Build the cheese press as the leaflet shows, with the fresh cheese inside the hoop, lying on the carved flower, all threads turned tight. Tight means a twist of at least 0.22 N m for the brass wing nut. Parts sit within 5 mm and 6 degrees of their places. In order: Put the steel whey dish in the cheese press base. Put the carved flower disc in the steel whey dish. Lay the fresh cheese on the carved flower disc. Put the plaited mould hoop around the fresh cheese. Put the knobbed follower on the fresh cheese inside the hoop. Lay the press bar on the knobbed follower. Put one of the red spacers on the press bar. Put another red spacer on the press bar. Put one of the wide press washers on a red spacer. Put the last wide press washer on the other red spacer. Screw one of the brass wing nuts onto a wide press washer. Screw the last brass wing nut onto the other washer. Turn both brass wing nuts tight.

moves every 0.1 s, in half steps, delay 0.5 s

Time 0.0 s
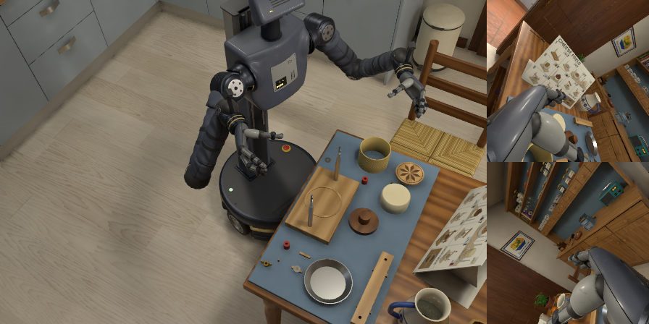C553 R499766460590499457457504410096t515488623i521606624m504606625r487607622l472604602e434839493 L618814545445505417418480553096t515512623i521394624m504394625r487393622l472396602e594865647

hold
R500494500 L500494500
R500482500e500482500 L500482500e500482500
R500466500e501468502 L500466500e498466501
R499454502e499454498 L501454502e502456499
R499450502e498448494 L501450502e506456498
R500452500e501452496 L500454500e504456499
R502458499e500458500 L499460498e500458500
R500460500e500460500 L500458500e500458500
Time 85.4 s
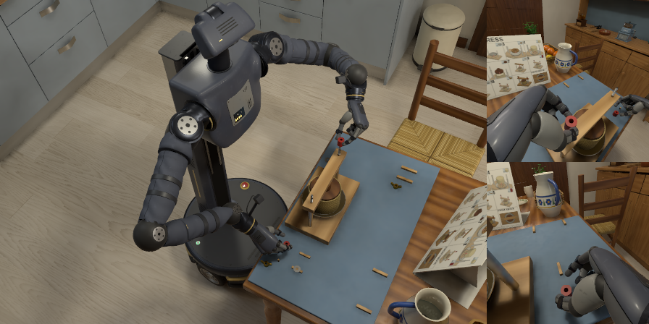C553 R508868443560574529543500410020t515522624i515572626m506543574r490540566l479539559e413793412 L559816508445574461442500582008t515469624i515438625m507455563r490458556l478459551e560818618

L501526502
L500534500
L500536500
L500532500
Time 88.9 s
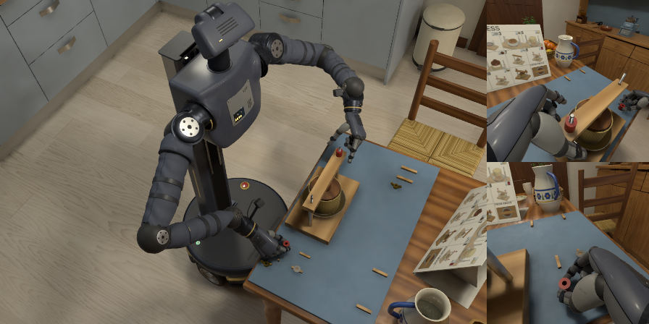C553 R508876443560575528543500410007t515531624i516561625m506544563r490542556l478541551e414798413 L558830508446575461442501582067t515509624i515397624m507457574r490460566l479461559e554822621

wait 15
Rt500513497
hold
hold
hold
hold
hold
hold
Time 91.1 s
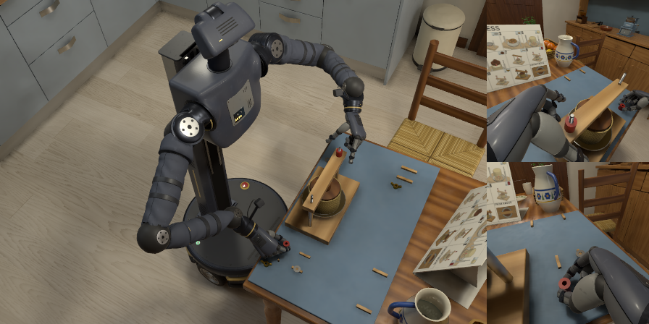C553 R508876443560575528543500410007t515531624i516561625m506545562r490543556l478542551e414798413 L558830508446575461442501582071t515512623i515396624m507457574r490460566l479461559e554822621

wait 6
R504476499500498500500 L504482505499504498500t501488501i500507501
R511450495500494500500 L506464513499508496500t501484500i500512501
R526430490500486500500 L511468524500516492500t500486498i500511500
R540418488500478500500 L516482533498526486500t500490493i500507498
R548414488500474500500 L519492536495530485500t500488486i500509488
R551414489500474500500e506454492 L520498538497532484500t500490485i500512482
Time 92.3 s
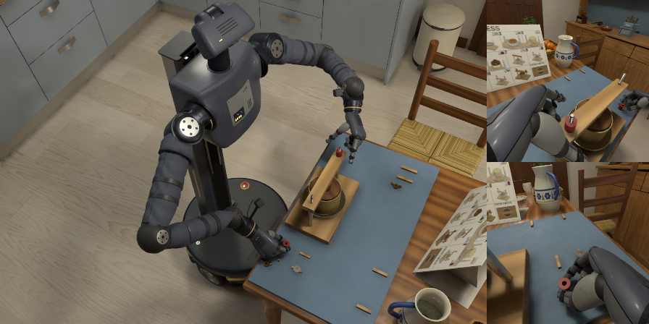C553 R508874443560575529543500410007t515531624i516561625m506545562r490543556l478542551e413797413 L559829509446575461443501582066t515509624i515398625m507457574r490460566l479461559e555822621

R548414494500472500500e510452491 L518502539497532484500t501489490i501510485
R546412499500472500500e514452492 L515506542497532484500t501490495i501509493
R539410511500472500500e519450492 L508514541497532484500t500498499i500501498
R532410524500472500500e519446494 L505522538497532484500t500498499i501504499m500500499r500500499l500500499e497494505
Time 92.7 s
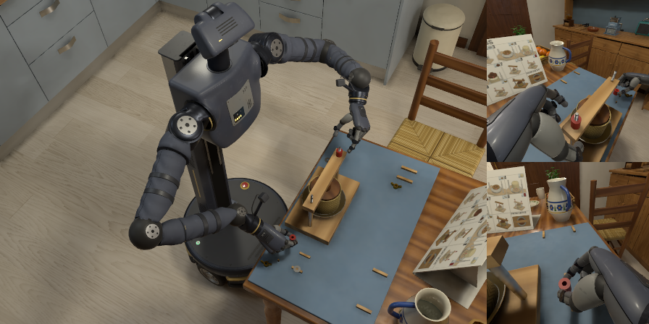C553 R516857441555575537556500417007t515531624i516561625m506545562r490543556l478542551e410788412 L562824516448579469458508591039t516489617i515414622m507457574r490460566l479461559e556817624

R522414537500470500500e520446496 L500530535497530484500t500499500i500505500m500499500r501500500l500500501e493502511
R513420550500470500500e516448499 L493534531497530484500i500504501l500500501
R508426560500470500500e516450499 L487536527497532482500t500498500i500503500m500500501r500500501
R504440561500472500500e523456501 L484540522497532482500m499500500r499500500l500500499
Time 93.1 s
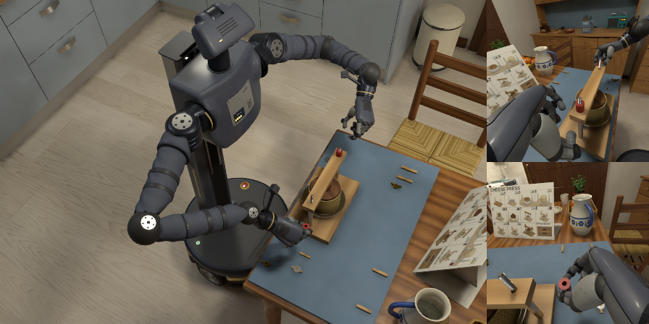C553 R526837442546575548572500431007t515531624i516561625m506545562r490543556l478542551e414777410 L565826525452585480483513598022t517478606i516426607m507457574r490460566l479461559e555815627

R506472546502480499500 L482544516497532484500t501496499i501505498m500500497r499500498l501500498
R506502527502490501500 L481544514497530484500t500501500i500501500m500500499r500500499l501500500
R503508511 L479544513497530484500t500500501i500499501m500500501r500500501l500500501
R501502504500498500500 L476546511497532484500
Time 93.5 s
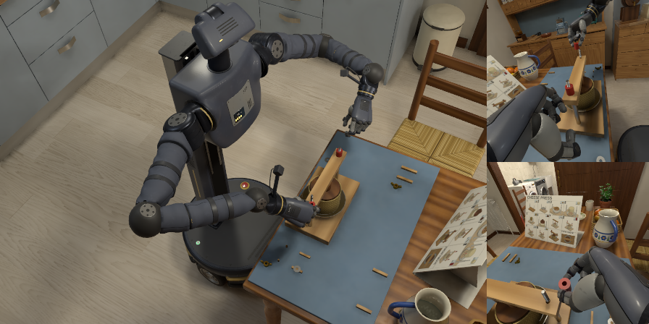C553 R529819453534575557586499449007t515531624i516561625m506545562r490543556l478542551e418766409 L564834532459591488509517598019t517477606i517430608m506456574r491460566l479461560e554815629

L476548509497532484500
L477548507497530482500
L479548506497530482500
L480550504497530484500
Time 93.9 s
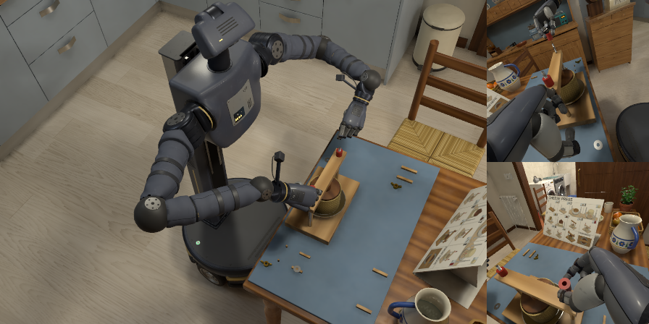C553 R530816460528575560591500458007t515531624i516561625m506545562r490543556l478542551e422762409 L560844536469595494534516593016t517475606i517432607m506456573r490460565l479461559e552818629

Rt501514496 L482554501497530484500
L485556500497530482500
L493554496497530484500
L500552492498528486500
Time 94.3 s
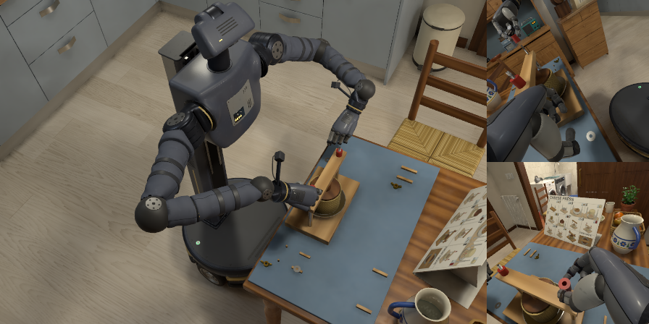C553 R530816460528575560591500458007t515531624i516561625m506545562r490543556l478542551e422762409 L556855538481598498557512581016t517475607i517431608m506456574r490460566l478461560e550821628

L504546493498520488500
L503536495500510494500
R498500501 L499520498499504498500
L500506500
